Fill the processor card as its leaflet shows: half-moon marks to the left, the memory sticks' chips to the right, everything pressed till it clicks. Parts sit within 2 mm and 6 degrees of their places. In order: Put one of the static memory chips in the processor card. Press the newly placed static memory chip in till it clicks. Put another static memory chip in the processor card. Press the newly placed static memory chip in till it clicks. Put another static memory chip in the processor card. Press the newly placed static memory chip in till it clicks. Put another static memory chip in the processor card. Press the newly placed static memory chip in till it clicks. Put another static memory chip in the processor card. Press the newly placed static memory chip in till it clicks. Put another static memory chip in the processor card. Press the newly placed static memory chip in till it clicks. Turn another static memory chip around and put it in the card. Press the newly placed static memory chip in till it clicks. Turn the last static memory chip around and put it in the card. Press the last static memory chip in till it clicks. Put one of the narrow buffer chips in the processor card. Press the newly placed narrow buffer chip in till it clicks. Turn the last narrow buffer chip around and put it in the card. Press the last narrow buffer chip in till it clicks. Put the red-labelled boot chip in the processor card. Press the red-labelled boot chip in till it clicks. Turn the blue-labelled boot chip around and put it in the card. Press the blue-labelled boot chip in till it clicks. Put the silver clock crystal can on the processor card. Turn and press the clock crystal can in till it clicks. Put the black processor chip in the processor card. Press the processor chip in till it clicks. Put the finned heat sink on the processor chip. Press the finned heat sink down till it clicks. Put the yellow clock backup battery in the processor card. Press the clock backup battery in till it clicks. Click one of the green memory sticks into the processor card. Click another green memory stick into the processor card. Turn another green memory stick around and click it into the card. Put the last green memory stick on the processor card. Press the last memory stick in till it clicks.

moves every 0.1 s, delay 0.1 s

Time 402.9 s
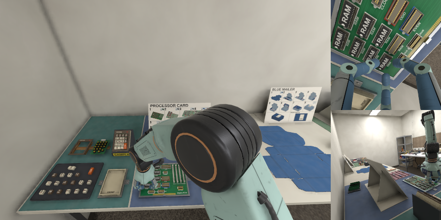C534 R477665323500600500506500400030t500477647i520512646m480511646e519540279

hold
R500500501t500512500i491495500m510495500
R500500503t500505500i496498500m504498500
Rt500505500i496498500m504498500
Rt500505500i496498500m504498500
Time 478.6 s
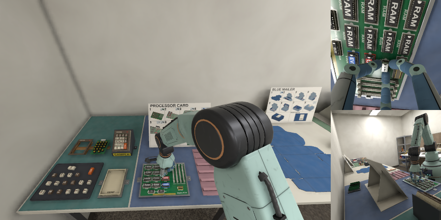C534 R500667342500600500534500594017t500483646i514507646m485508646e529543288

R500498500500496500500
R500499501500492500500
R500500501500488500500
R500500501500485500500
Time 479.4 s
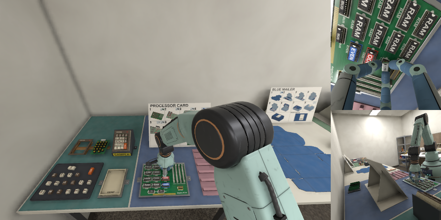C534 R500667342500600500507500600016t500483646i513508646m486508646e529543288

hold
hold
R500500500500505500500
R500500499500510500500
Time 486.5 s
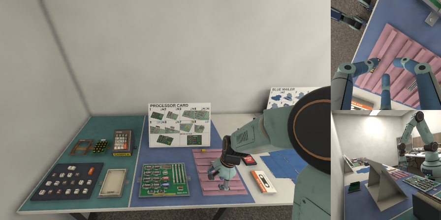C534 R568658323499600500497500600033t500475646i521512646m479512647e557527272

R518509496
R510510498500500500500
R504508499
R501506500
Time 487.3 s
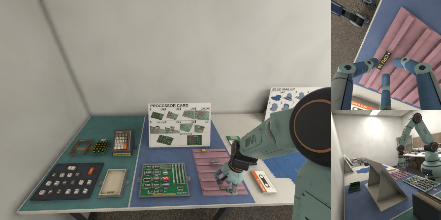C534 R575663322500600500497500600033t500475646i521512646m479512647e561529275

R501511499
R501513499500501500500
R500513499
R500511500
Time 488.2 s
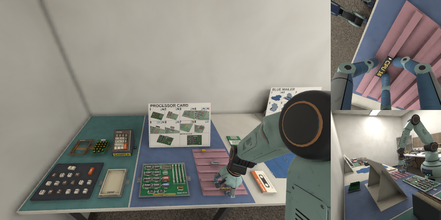C534 R575670322500600500497500600033t500475646i521512646m480512646e562533280

Rt500505500i496498500
Rt500500499m504498500
Rt500499500i501500500m504497500
Rm504497500
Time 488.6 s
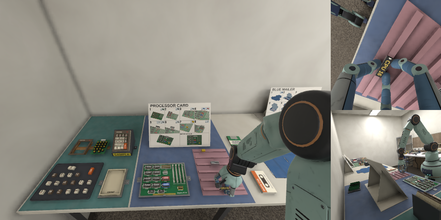C534 R575670321500600500497500600024t500480647i517510647m483511646e562533280

Rt500502499i498498499m500499499
hold
Rt500503499i497498499
Ri498499500m501499500
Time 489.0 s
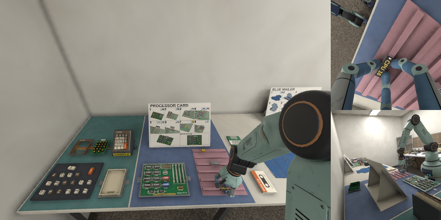C534 R575670321500600500497500600022t500480646i516510646m485510646e562533280

Ri499499500
hold
hold
R500496500
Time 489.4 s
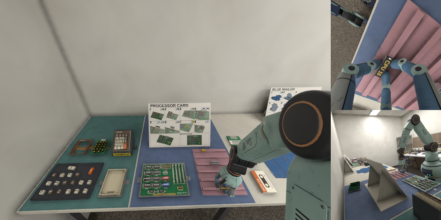C534 R575670321500600500497500600022t500480647i516510646m485510646e562533280

R500490500
R497484501
R493480503
R485478506
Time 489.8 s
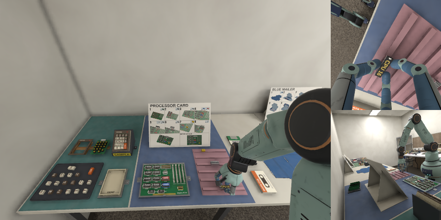C534 R574665322500600500498500600022t500480647i516510647m485510646e561530277

R477480509
R466488514
R457497518500499500500
R449501520
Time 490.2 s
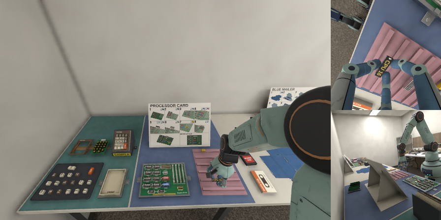C534 R562658327500600500497500600022t500480647i516510647m485510646e556527273

R443500523
R441500523
R440500524
R441501523500499500500
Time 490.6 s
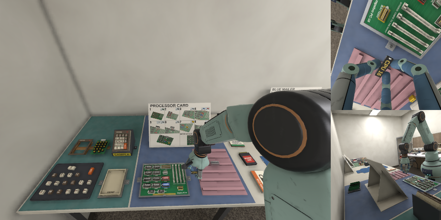C534 R537658336500600500497500600022t500480647i516510647m485510646e548531278

R442501523
R447500521
R452501519
R462505515
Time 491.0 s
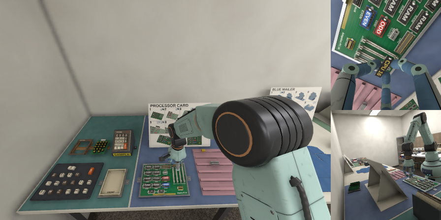C534 R513658346501600500496501600022t500480647i516510647m485510646e537538285

R472509512
R483511507
R491510504501499501500
R496508501
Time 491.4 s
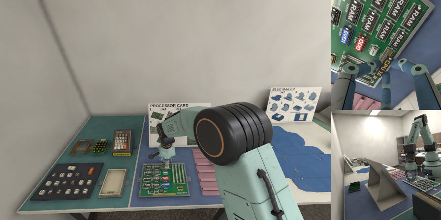C535 R502662350501600500496500600022t500480647i516510647m485510646e530544290

R499505500
R500503500
hold
hold
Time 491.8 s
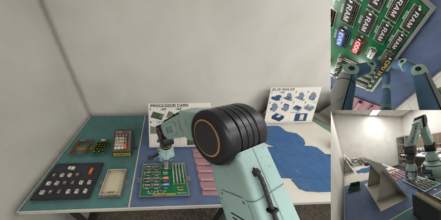C534 R501664351500600500495500600022t500480647i516510647m485510646e529545291

hold
R501502500
R501505500
R501506500
R501506500
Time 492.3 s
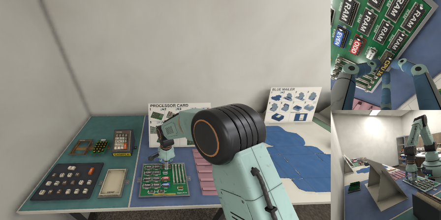C534 R501665351500600500495500600022t500480647i516510647m485510646e529546291

R501505500
R500504500i500498500m500498500
Rt500501500i500499500m500499500
Rt500499500i501501500m499501500
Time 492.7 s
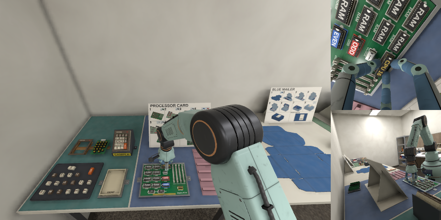C534 R501667351500600500495500600022t500480647i516510647m484510647e529547292

Rt500497500i502502500m498502500
Ri502501500
Rt500499500m498501500
R500499500i501500500
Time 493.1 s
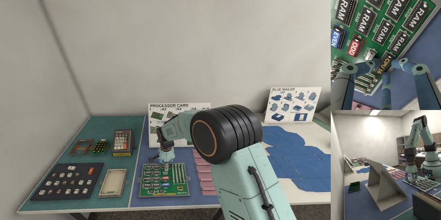C534 R501667351500600500495500600027t500478647i518511647m483511647e529547292

R500495500m499500500
R500492500i501500500m499500500
R500494500
hold
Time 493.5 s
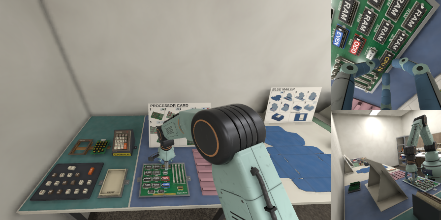C534 R501665351500600500495500600028t500478647i519511647m482511647e529546291

R500500500
hold
Rt500507500i494496500m505497500
R500500498t500502499i497498499m502498499
R500500497t500506498i493496497m507495497
Rt500505500i495497500m504497500
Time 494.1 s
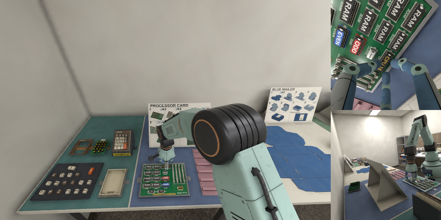C534 R501665350500600500495500600021t500482647i516509647m484510647e529546291

Rt500503501i497498501m502499501
Rt500503501i498499501m502499501
Rt500505500i496498500m503498500
Rt500505500i496497500m504498500
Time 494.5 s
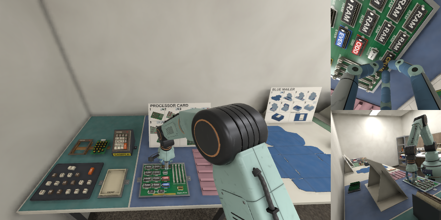C534 R501665350500600500495500600012t500486647i512507647m487507646e529545291

Rt500505500i496497500m504498500
Rt500505500i495497500m504498500
Rt500505500i495498500m504498500
Rm504498500
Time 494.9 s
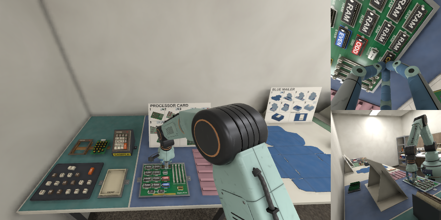C534 R501665350500600500495500600002t500492647i507504647m492505646e529545291

Rt500502499i497498498m501499499
R500502500t500506497i493495496m506496497
R500505500
R500507500
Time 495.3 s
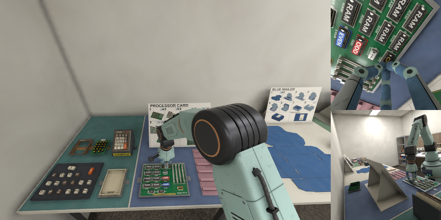C534 R501665350500600500495500600000t500493647i506504648m493505647e529545291

R500508499t500507496i491495495m507496496
R500510499t500511494i486492491m512493492
R500512499t500513493i484490489m515491490
R501512499i484490490
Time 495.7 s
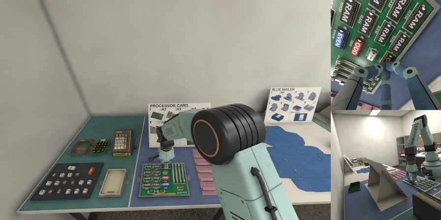C534 R501666350500600501495499600000t500494647i505504647m493504647e529546292

R501513499
hold
hold
R501504500
R501494500i485490491m514492491
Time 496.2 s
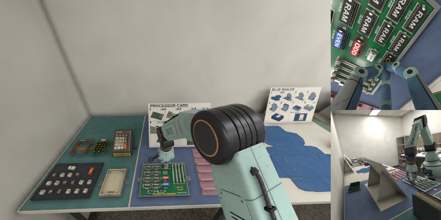C534 R501666350499600501495499600000t500494647i505504647m494504646e529546292

R504485500t500504496i493495494m506496494
R507479500t500489499i507503498m493504499
R514483500t500479500i518509499m483509500
R523491502t500480501i518510501m483510502
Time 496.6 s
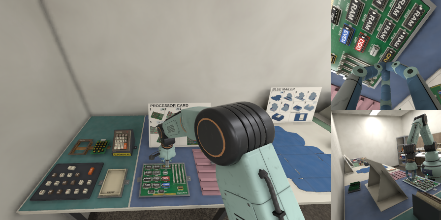C534 R503661350500600500495500600000t500492646i506504646m492504645e531543289

R534496503499501500500
R542499503t500496500
R550500504m498501500
R557500504
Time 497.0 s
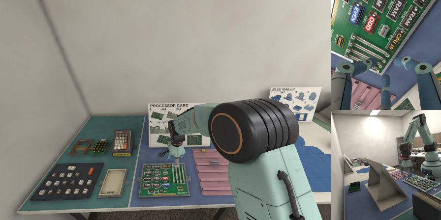C534 R517658351500600500496500600039t500472647i524513647m476513647e538540288

R558500504
R559500504
R558500505
R557500505
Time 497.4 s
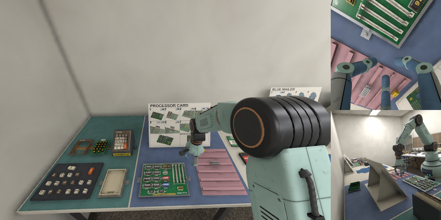C534 R542658353500600499496500600040t500472647i524514647m476514647e548539288

R552500504
R546500503
R536501502
R526501502
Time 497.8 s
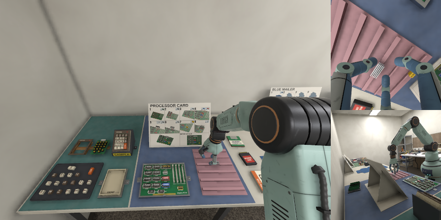C534 R565658354500600499496501600040t500472647i524514647m476514647e558540289

R517501502
R510502501
R503503500
R501504500501501500500
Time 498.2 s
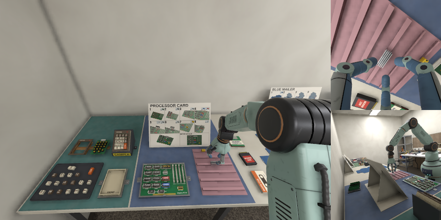C534 R574659355500600499496501600040t500472647i524514647m476514647e561541290

hold
R500501500500500500500
hold
hold
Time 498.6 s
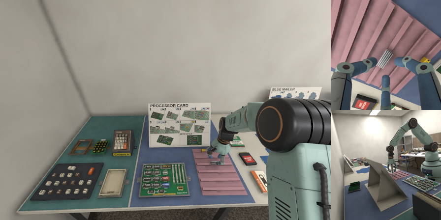C534 R574660355500600500496500600040t500472647i524514647m476514647e561541290

R500506500500501500500
R500512501
R500515501500501500500
R500515500500502500500
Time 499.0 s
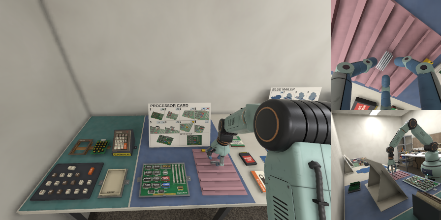C534 R574663355500600500497500600040t500472647i524514647m476514647e562542292

R500512500
R500508500
hold
hold
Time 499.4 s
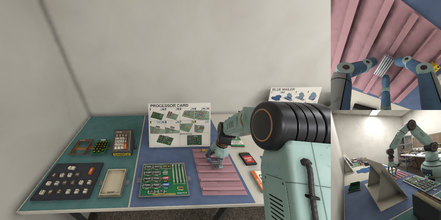C534 R574668355500600500499500600040t500472647i524514647m476514647e562545294

Rt500505500i495497500m505497500
hold
Rt500505500i495497500m505497500
Rt500505500i495497500m505497500
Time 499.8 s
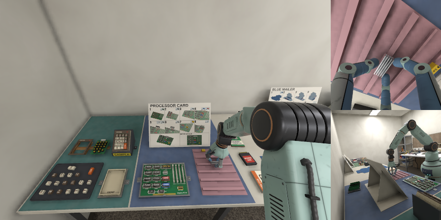C534 R574668355500600500499500600031t500477647i520512647m480512647e562545294

Rt500503500i498499500m502499500
Rt500501499i498499499m502499499
hold
hold
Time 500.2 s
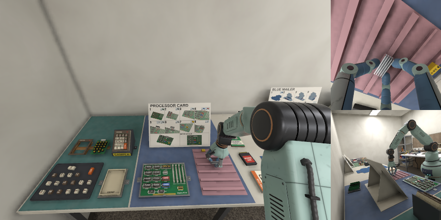C534 R574668355500600500499500600027t500478647i518511647m482511647e562545294

Rt500502499i500499499m500499499
hold
hold
R500495500
R499490500
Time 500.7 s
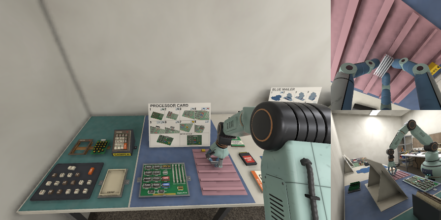C534 R574668355500600500499500600027t500478646i518511646m482511646e562545294

R497484500
R493481499
R485483499
R477488498500499500500
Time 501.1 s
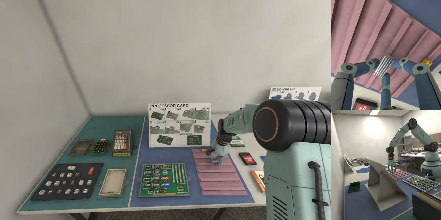C534 R572661355500600500499500600027t500478646i518511646m482511646e561542291

R467495498
R458499498
R449500497
R444500496
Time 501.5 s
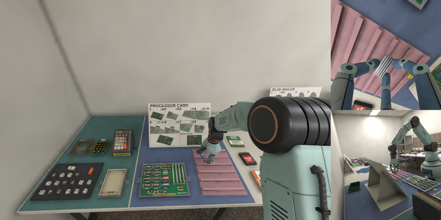C534 R558658354500600500498500600027t500478646i518511646m482511646e555539289

R443500496500499500500
R442500497
R442500497
R443500496
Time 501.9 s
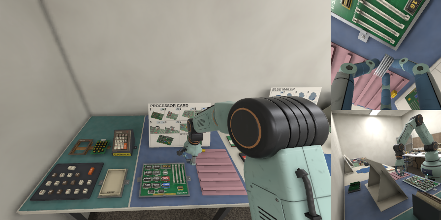C534 R533658353501600500497500600027t500478646i518511646m482511646e544539288

R448500497500499501500
R454500497
R464501498
R473503498
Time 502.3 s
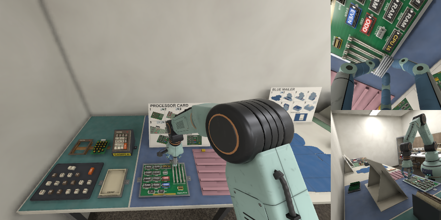C534 R510658351500600500497500600027t500478646i518511646m482511646e534541288

R483506499
R491509500
R496508500
R499505500
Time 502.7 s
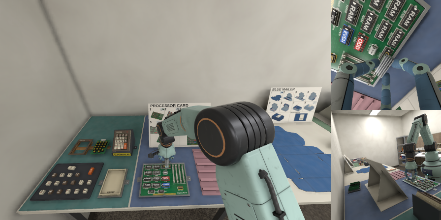C534 R501661351500600500497500600027t500478646i518511646m482511646e530544290

hold
R501501500
hold
hold
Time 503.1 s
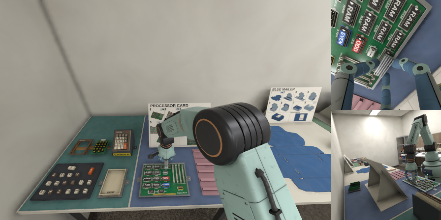C534 R501662351500600500497500600027t500478646i518511646m482511646e530544290

R500502500
R500504500
R500506500
R500507500
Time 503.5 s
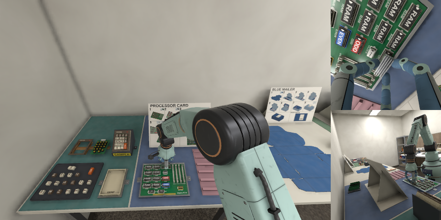C534 R501663351500600500497500600027t500478646i518511646m482511646e530545291

R500505500
R500503500t500501500i499499500m501499500
R500502500500500499500t500500499i501500500m499500500
Rt500498500i503501500m497501500
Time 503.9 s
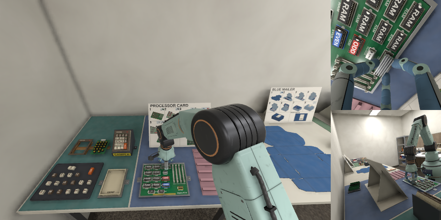C534 R501665351500600500497500600027t500477646i518511646m482511646e529546291

Rt500497500i504502500m496502500
Rm496502501
Ri502501501
R500498500
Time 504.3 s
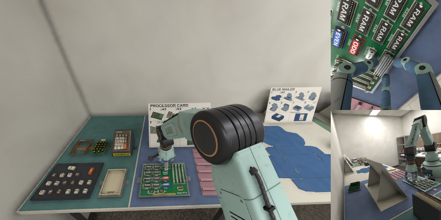C534 R501665351500600500497500600034t500474646i521512646m479513646e529546292

R500492500
R500487500
R500490500
hold
